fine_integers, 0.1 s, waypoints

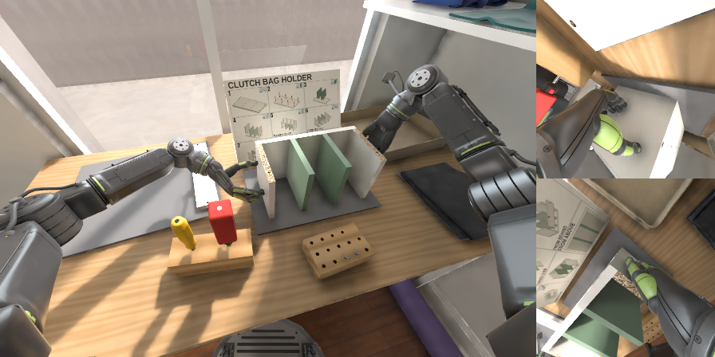R 573 -238 157, -20 88 -43, 16 -41 -90, 28, tips 54 104 74, 27 142 99, 4 152 104, -18 143 100, -41 122 87. L 506 34 90, 28 -96 -4, 77 20 61, 73, tips 15 -3 125, 20 -93 126, 4 -87 123, -12 -94 122, -27 -93 108. Base. Head 0 47. Camera 105 -2 526, 68 0 -74, 0 -100 0
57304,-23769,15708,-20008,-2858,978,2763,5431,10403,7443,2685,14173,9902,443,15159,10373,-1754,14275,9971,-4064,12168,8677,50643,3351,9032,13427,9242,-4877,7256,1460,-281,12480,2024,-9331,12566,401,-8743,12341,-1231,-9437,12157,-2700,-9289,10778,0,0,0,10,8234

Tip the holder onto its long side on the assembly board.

56995,-25298,16681,-19112,-3570,-10,1506,5536,10303,7448,2673,13139,10858,622,13639,11663,-1760,13045,11006,-3966,12203,8617,50074,5250,10376,13301,9206,-4787,7727,1552,-67,12418,2070,-9286,12563,444,-9307,12501,-1229,-9456,12155,-2761,-9562,10626,49,88,-5,-15,8220
